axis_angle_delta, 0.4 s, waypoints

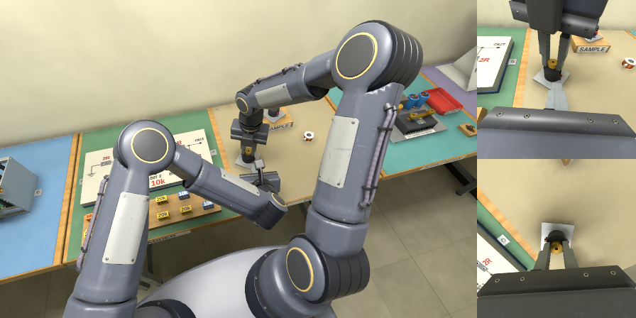R 466 -229 56, 0 1 -100, -56 -83 -1, 22. L 401 -223 46, 84 -22 -50, -26 -97 0, 0. Camera 40 -28 691, 53 -20 -82, -36 -93 0

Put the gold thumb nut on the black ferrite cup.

right position: 0.0 0.0 -0.3; gripper: 1.6
left position: 0.0 0.0 -0.1
